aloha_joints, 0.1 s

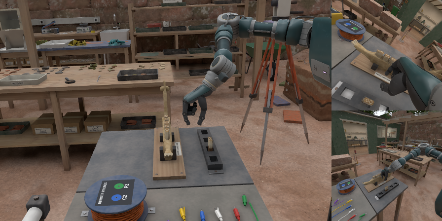R joints 97 29 -114 112 -135 59 -78, 542 23 137, 3 16 -99, 100 4 4, 14, tips 15 26 125, 15 67 125, 6 43 74, -10 41 65, -22 40 58. Torso joints 771. Base. Camera 598 1024 558, 4 -94 -35, -100 -3 -4
[1.697, 0.514, -1.991, 1.949, -2.362, 1.037, -1.369, 0.14, 0.015, 0.026, 0.125, 0.015, 0.067, 0.125, 0.006, 0.043, 0.074, -0.010, 0.041, 0.065, -0.022, 0.040, 0.058, 0.771, 0.000, 0.000, 0.000]

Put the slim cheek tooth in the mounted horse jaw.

[1.700, 0.405, -2.025, 2.001, -2.338, 1.219, -1.331, 0.14, 0.015, 0.026, 0.125, 0.015, 0.067, 0.125, 0.006, 0.043, 0.075, -0.010, 0.041, 0.066, -0.021, 0.040, 0.059, 0.770, 0.000, 0.000, 0.000]
